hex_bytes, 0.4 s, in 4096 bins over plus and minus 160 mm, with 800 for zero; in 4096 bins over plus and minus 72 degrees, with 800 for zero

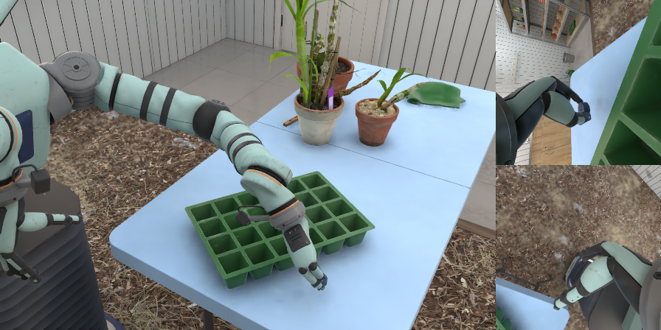R -279 483 498, 48 77 42, -57 64 -51, 81, tips 13 -11 103, 18 89 104, 3 89 105. L 125 639 586, 46 88 10, -22 0 98, 11, tips 12 -24 105, 13 -56 105, 5 -38 53. Camera 683, 0 56 83, 100 0 0

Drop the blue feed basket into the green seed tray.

8008008008008008000008008008008008008008008008007AA83977480C80280AFFF800800800800800800800800800
